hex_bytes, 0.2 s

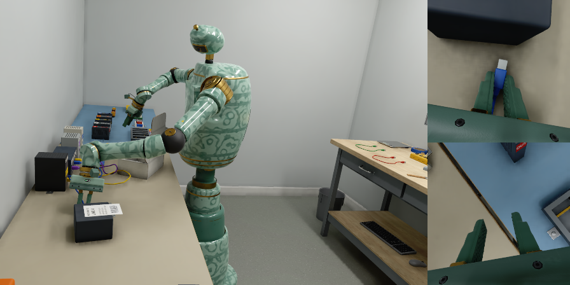R -447 494 2006, -43 90 9, 21 1 98, 37. L -391 610 1137, -1 90 -44, -97 -13 -23, 14. Base. Camera 627, 3 26 96, 99 -11 0

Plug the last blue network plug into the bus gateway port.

800800800800800800AA18017FD8058057FB802FFF800800800
